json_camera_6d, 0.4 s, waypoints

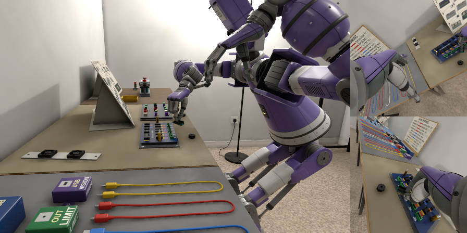R 9 11 929, -10 99 4, -60 -3 -80, 0, tips 15 37 123, 17 52 124, 7 45 63, -10 43 56. L 145 -105 613, -1 96 26, 99 -2 11, 96, tips 15 12 123, 21 -106 124, 4 -106 125, -13 -107 122. Base. Camera 317, 1 -96 -26
{"right": {"position": [0.009, 0.011, 0.929], "rotation": [0.797, 0.100, -0.595, -0.596, -0.029, -0.803], "gripper": 0.000, "thumb": [0.015, 0.037, 0.123], "index": [0.017, 0.052, 0.124], "middle": [0.007, 0.045, 0.063], "ring": [-0.010, 0.043, 0.056]}, "left": {"position": [0.145, -0.105, 0.613], "rotation": [-0.116, -0.264, 0.958, 0.993, -0.018, 0.115], "gripper": 0.096, "thumb": [0.015, 0.012, 0.123], "index": [0.021, -0.106, 0.124], "middle": [0.004, -0.106, 0.125], "ring": [-0.013, -0.107, 0.122]}, "base": [0.000, 0.000, 0.000]}

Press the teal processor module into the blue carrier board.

{"right": {"position": [0.033, 0.014, 0.953], "rotation": [0.918, 0.048, -0.395, -0.392, -0.054, -0.918], "gripper": 0.000, "thumb": [0.015, 0.041, 0.122], "index": [0.018, 0.048, 0.122], "middle": [0.007, 0.045, 0.064], "ring": [-0.010, 0.043, 0.056]}, "left": {"position": [0.145, -0.105, 0.613], "rotation": [-0.116, -0.263, 0.958, 0.993, -0.018, 0.116], "gripper": 0.096, "thumb": [0.015, 0.012, 0.123], "index": [0.021, -0.106, 0.124], "middle": [0.004, -0.106, 0.125], "ring": [-0.013, -0.107, 0.122]}, "base": [0.000, 0.000, 0.000]}
